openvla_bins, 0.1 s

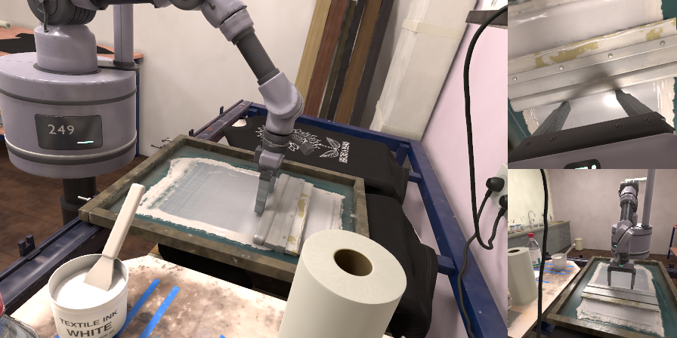R 29 76 906, -16 88 45, -26 40 -88, 100. Camera 1469, 15 -88 -45

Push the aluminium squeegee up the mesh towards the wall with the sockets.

133 128 129 128 128 128 233
